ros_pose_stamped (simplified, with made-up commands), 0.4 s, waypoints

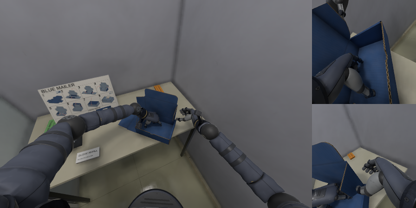R 569 -123 146, 37 73 -57, 89 -45 0, 54, tips 15 11 124, 21 80 125, 4 80 125, -13 80 121, -27 86 109. L 564 43 15, 4 -1 -100, -18 98 -2, 66, tips 17 10 122, 15 -99 125, 6 -44 74, -10 -40 66, -21 -39 60. Base. Camera 128 4 704, 69 4 -73, 5 -100 0
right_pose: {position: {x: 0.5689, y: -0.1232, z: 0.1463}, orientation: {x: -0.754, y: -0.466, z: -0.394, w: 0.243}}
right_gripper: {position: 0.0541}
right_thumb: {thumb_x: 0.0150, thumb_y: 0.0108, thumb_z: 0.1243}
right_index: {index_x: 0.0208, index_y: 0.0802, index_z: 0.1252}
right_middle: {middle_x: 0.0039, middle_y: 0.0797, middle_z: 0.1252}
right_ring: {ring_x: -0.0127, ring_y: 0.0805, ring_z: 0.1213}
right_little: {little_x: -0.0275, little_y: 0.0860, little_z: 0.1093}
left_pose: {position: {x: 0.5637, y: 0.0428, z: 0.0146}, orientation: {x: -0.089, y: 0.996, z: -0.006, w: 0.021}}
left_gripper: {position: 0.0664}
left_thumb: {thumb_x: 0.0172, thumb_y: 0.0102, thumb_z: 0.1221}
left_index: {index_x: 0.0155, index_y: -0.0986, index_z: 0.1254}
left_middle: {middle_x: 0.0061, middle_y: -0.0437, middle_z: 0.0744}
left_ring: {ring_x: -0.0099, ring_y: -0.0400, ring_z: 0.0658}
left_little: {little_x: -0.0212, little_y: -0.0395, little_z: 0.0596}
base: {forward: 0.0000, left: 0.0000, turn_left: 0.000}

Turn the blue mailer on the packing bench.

right_pose: {position: {x: 0.5510, y: -0.1642, z: 0.1463}, orientation: {x: -0.743, y: -0.509, z: -0.375, w: 0.220}}
right_gripper: {position: 0.0511}
right_thumb: {thumb_x: 0.0149, thumb_y: 0.0132, thumb_z: 0.1243}
right_index: {index_x: 0.0209, index_y: 0.0803, index_z: 0.1253}
right_middle: {middle_x: 0.0038, middle_y: 0.0799, middle_z: 0.1252}
right_ring: {ring_x: -0.0134, ring_y: 0.0798, ring_z: 0.1218}
right_little: {little_x: -0.0277, little_y: 0.0824, little_z: 0.1092}
left_pose: {position: {x: 0.5625, y: 0.0451, z: 0.0073}, orientation: {x: -0.082, y: 0.997, z: 0.000, w: 0.016}}
left_gripper: {position: 0.0519}
left_thumb: {thumb_x: 0.0188, thumb_y: 0.0075, thumb_z: 0.1234}
left_index: {index_x: 0.0163, index_y: -0.0910, index_z: 0.1273}
left_middle: {middle_x: 0.0059, middle_y: -0.0434, middle_z: 0.0746}
left_ring: {ring_x: -0.0099, ring_y: -0.0401, ring_z: 0.0658}
left_little: {little_x: -0.0206, little_y: -0.0394, little_z: 0.0591}
base: {forward: 0.0007, left: 0.0000, turn_left: 0.000}
